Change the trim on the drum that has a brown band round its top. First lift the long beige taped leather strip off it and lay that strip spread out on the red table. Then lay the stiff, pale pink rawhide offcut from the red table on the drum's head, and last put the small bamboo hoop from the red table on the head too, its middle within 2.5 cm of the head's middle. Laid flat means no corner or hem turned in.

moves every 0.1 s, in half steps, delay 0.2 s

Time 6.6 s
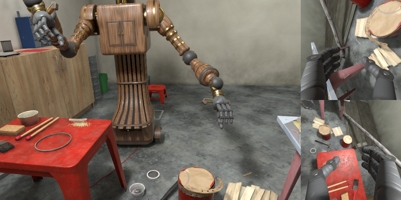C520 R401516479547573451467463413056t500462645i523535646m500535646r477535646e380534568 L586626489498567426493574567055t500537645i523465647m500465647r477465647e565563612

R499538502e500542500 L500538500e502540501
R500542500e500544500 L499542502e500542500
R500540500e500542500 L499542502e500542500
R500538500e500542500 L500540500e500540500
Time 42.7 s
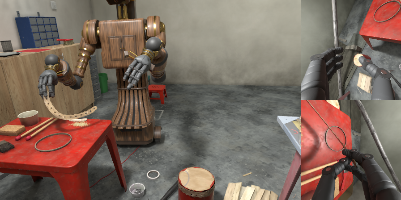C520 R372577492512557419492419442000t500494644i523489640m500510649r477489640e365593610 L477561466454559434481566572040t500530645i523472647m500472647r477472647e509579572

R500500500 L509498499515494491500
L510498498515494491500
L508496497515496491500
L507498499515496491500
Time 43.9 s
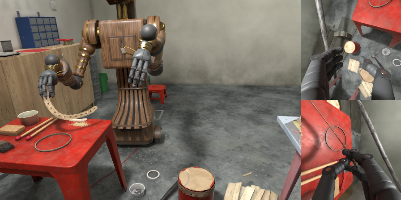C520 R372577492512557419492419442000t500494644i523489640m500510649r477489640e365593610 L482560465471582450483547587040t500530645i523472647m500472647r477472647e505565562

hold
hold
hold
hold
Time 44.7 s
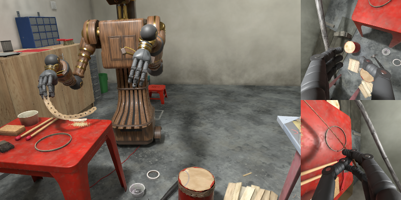C520 R372577492512557419492419442000t500494644i523489640m500510649r477489640e365593610 L482560465471582450483547586040t500530645i523472647m500472647r477472647e505565562

hold
hold
hold
hold
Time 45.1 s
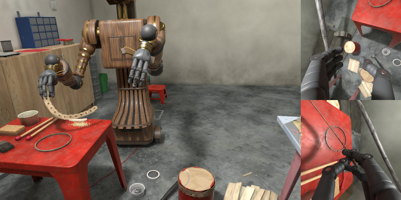C520 R372577492512557419492419442000t500494644i523489640m500510649r477489640e365593610 L482560465471582450483547586040t500530645i523472647m500472647r477472647e505565562

hold
R507506505500506500500
R512512512500514500500
R520520519500520500500
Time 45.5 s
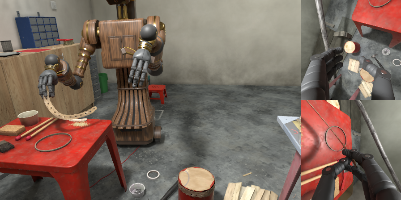C520 R372577492511557419492419442000t500494644i523489640m500510649r477489640e365593610 L482560465471582450483547586040t500530645i523472647m500472647r477472647e505565562

R526522526500524500500 L501496503
R526534526500526500500
R519544523500524500500
R505550526500514500500
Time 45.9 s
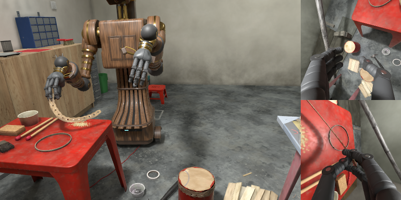C520 R377582497499557418483419444000t500494644i523489640m500510649r477489640e377599613 L483560465471581450483547586040t500530645i523472647m500472647r477472647e505565562

R492554529
R485558535
R483558541500500500500
R484556539501502503500
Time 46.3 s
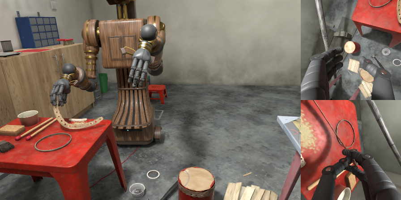C520 R377594503492557418478419445000t500494644i523489640m500510649r477489640e386603623 L482560465471581450483547586040t500530645i523472647m500472647r477472647e505565562

R489554532500502504500
R492552525500504504500
R492550518502506505500
R494542515502504505500
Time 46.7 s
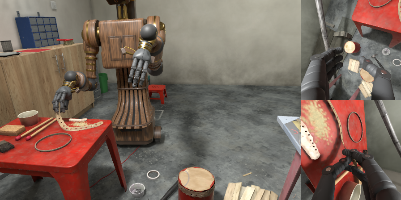C520 R374606510490557419479419445000t500495644i523489640m500510649r477489640e383605636 L482560465471582450483547586040t500530645i523472647m500472647r477472647e505565562

R495532511500504504500
R498518506
Rr500499500
R501502498501500503500
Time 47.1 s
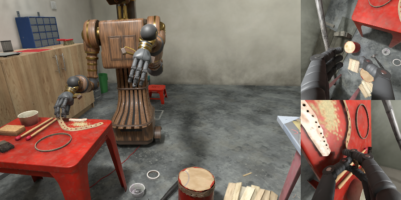C520 R373614513485557419480418446000t500497643i523489640m500511650r477489640e385606642 L482560465471581450483547586040t500530645i523472647m500472647r477472647e505565562

hold
hold
hold
hold
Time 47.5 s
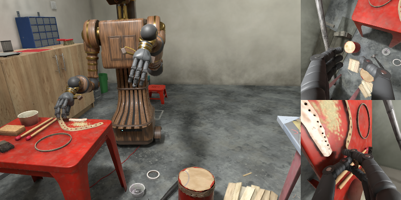C520 R373615513485558420481418445000t500497643i523489640m500511650r477489641e386606642 L482560465471582450483547586040t500530645i523472647m500472647r477472647e505565562

R498500499
R499500497
Rt500517490i500502502m500479491r500502501
R501500498t500504496i500513504m500490494r500513504
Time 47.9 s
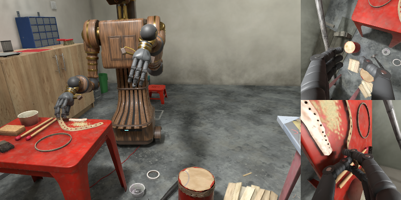C520 R373615514485558420481418445000t500497643i523489640m500511650r477489641e386606643 L482560465471582450483547586040t500530645i523472647m500472647r477472647e505565562

Rt500489501i500523506m500503497r500523506
Rt500483502i500526505m500507497r500526505
Rt500480503i500520503m500507497r500523503
Rt500481503r500517501 L497500501
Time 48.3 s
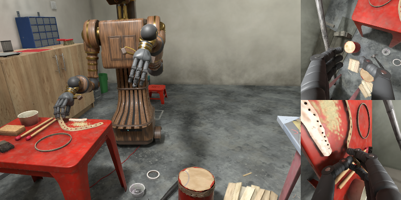C520 R373615513485558420481419445000t500496642i523503645m500513648r477502645e386606642 L482560465471581450483547586040t500530645i523472647m500472647r477472647e505565562

Rt500485502m500503500r500506500
Rt500488501r500501500
Rt500492501m500500501r500498500
Rt500496501
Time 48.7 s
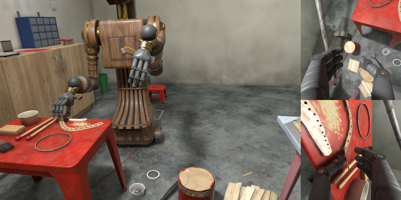C520 R373615514484558420481419445025t500477645i523518646m500519646r477521646e386606642 L482560465471581450483547586040t500530645i523472647m500472647r477472647e505565562

Rt500499501
Rt500502501
R501496507t500504500
R505492524t500505500
R507486540t500505500
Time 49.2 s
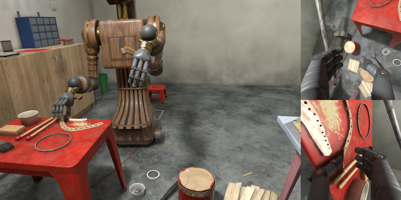C520 R373615514484558420481419445029t500472645i523518647m500519647r477519646e386606642 L482560465471581450483547586040t500530645i523472647m500472647r477472647e505565562

R509478547t500505500
R507470540501498503500t500505500
R506462522502492505500t500504499
R505462509505484509500t500503499
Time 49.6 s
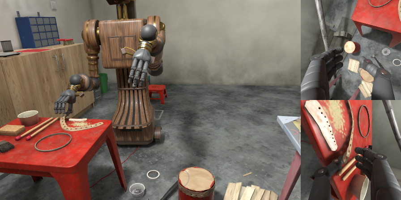C520 R374612521484557420481418445024t500477646i523518647m500519647r477519646e387607649 L482560465471582450483547587040t500530645i523472647m500472647r477472647e505565562

R504474500507478514500 L500498500
R503484493510476517500t500500499 L497500497
R505486493512474518500t500499500
R505486493511472520500
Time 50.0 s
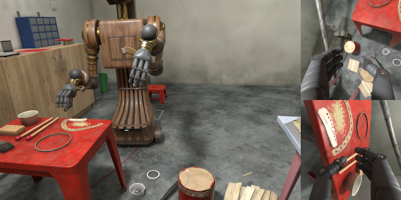C520 R376605524489559420493419441021t500481645i523518647m500519647r477519646e383606648 L482560465471581450483547586040t500530645i523472647m500472647r477472647e505565562

R506488492511470520500
R506490490511470520500
R508490492511470520500 L500500500
R507490494511470520500 L499498502
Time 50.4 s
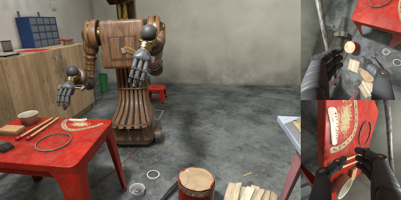C520 R377602522496565424517426435021t500480645i523518647m500519647r477519646e378605642 L482560465471581450483547586040t500530645i523472647m500472647r477472647e505565562

R508488492512470518500 L501496503
R509490489512470518500
R511492489511470520500
R510490491511470520500
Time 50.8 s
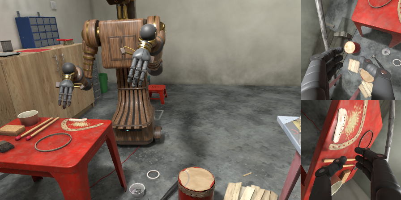C520 R378600521503571430542436436021t500480645i523518647m500519647r477519646e375604634 L481560465471581450483547586040t500530645i523472647m500472647r477472647e505565562

R508490490511470520500
R506492492510472517500
R508492492508474516500
R504492495507480514500
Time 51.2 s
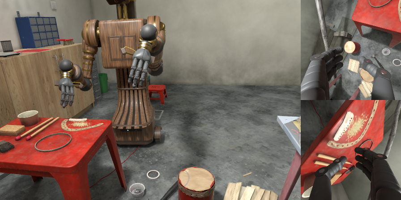C520 R380599518507578438565449444021t500480645i523518647m500519647r477519646e376602625 L482560465471581450483547586040t500530645i523472647m500472647r477472647e505565562

R502494496507486509500
R501498498504492506500
hold
hold
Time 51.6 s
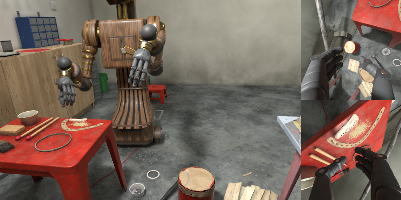C520 R382598517508582444578460452021t500480645i523518647m500519647r477519646e377601619 L482560465471582450483547586040t500530645i523472647m500472647r477472647e505565562

R500498500500500500500
hold
Rt500497501i500505502m500503501r500504502
Rt500484505i500519504m500516504r500519504
Rt500468505i500548502m500535504r500547502
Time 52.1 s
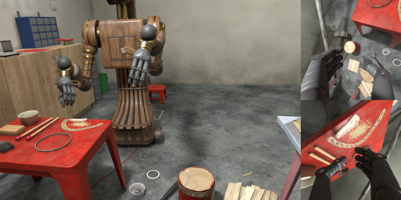C520 R382597517508583444579461453021t500480645i523518647m500519647r477519646e378601618 L482560465471582450483547586040t500530645i523472647m500472647r477472647e505565562

Rt500454501i500566490m500546500r500566490
Rt500458497i500559484m500541496r500559484
hold
Rt500484496i500515491r500515491
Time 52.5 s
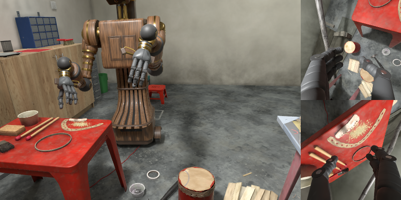C520 R382597517508583444579461453091t500448650i523571648m500556651r477571648e378601618 L482560465471582450483547586040t500530645i523472647m500472647r477472647e505565562

Rt500490497i500510492r500510492
Rt500495498i500508493r500508493
Ri500507494r500507494 Lt500502501i500496501m500498501r500496501
Lt500513504i500483502m500487503r500483502
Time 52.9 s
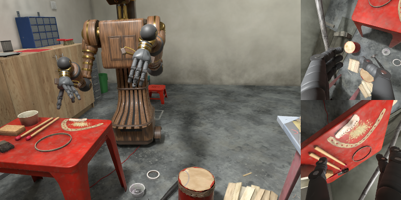C520 R382598517508583444579461453126t500425646i523597634m500573647r477597634e378601618 L482560465471582450483547587040t500530645i523472647m500472647r477472647e505565562

L501498503t500526504i500457500m500471503r500457500
Lt500538501i500437487m500462500r500437487
R500500500 Lt500534498i500443481m500466497r500443481
Lt500524496
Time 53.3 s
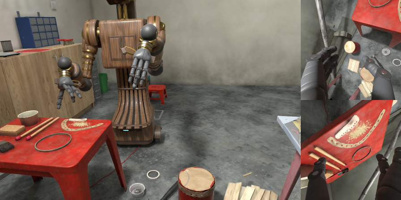C520 R382597517508583444579461453126t500425645i523602629m500574647r477602629e378601618 L482560466471581450483547586073t500544649i523446650m500454650r477446650e505565562

Lt500514496
R500500500 Lt500509497i500494495r500494495
Lt500505498i500497497r500497497
R502500501499496502500t500508500m500492500 L497506507504502502500t500494499m500508500
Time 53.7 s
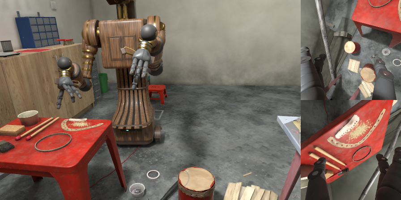C520 R382597517508583444579461453126t500425645i523602629m500574647r477602629e378601618 L482560465471581450483547586126t500572646i523400631m500427647r477400631e505565562

R502502501500492504500t500512500m500488500 L488516514507504505500t500488500m500511500
R502504501501484507500 L473532523509510510500m500511499
R504506502501478509500t500509499m500490499 L458546533512516514500t500491499m500510499
R504508502502472512500t500507499m500490499 L449558540515518517500t500492499m500510499
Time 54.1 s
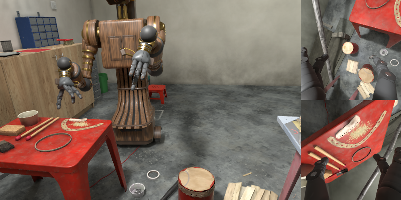C520 R382598517508583445582463457114t500433646i523602629m500564647r477602629e378601618 L480563467468582453484544588114t500567646i523398629m500436647r477398629e505566562

R504510502502470512500t500507500m500489500 L443564544518520518500m500512500
R504512500502468512500t500506500m500488500 L440568546520522519500t500494500m500512500
R506512500501466513500t500507500m500488497 L439568548520524519500t500493500m500513496
R506510502502466512500t500508499m500488493 L440568546520522519500t500492500m500512492
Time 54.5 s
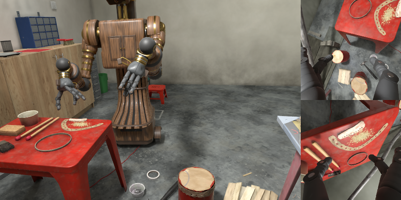C520 R383600517513584448592470475094t500441645i523602629m500552647r477602629e376600618 L468576476452582469493532595093t500559645i523398629m500448646r477398629e503572567

R506510502502468512500t500508500m500487487 L440568546522522520500t500491500m500514486
R504510500502468512500t500509500m500488487 L442564545521522517500t500491500m500512488
R504510500501466509500t500509497m500496493 L449558540518518514500t500491496m500504493
R504510502501466509500t500510493m500497495 L459546531514514512500t500491493m500503497
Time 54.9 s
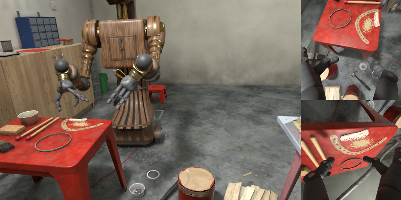C520 R384603518517586453598480499069t500449645i523602629m500536638r477602629e375600617 L454591487437577491506516599068t500551645i523398629m500465636r477398629e501577571

R506510502501466509500t500509490m500498498 L469532524511512509500t500491490m500502499
R506510500501466509500t500511487 L483518515507506505500t500488487m500503499
R504510500501466509500t500510494m500497499r500499501 L493506506t500489492m500502498
R504510502501466507500t500508499i500496504m500488496r500496504 Lt500493498i500504503m500510496r500504503
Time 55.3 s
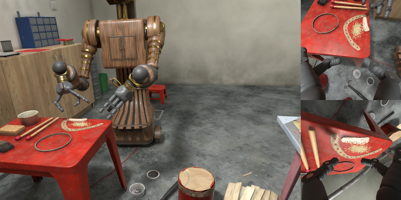C520 R386605518523588459596486525052t500461638i523602629m500531631r477602629e374599616 L446600494431572506515507599052t500539638i523398629m500470631r477398629e498578573

R504510502501466507500t500498500i500501500m500499500r500501500 Lt500502500i500499500m500501500r500499500
R504512500500466506500t500499496m500502501r500501499 Lt500501497m500499501
R506510500500464504500t500500496m500506502 Lt500500497
R506510502500464504500 Lt500498498
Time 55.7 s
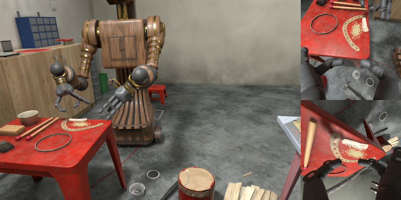C520 R387608518528590466587492549039t500468633i523602630m500525629r477602630e373598613 L445601494431572506515506599040t500532632i523398630m500475629r477398630e497578573

R504508502498466504500t500501499r500503497 Lt500498500i500502502m500506498r500502502
R504510500499466502500r500503497 Lt500492497i500506505m500513495r500506505
R507512499499464502500 Lt500499500i500501500m500498501r500501500
R507510499499464502500 Li500499499m500494502r500499499
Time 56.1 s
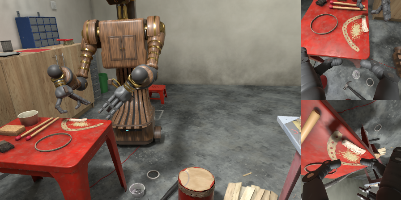C520 R387610518533591474571494570044t500468629i523602630m500529631r477600631e373596611 L445600494431572506515507599038t500531629i523398629m500475630r477398629e497578573

R506510500500466500500
R506510500500466500500
R504510500498466499500
R504510502499468497500
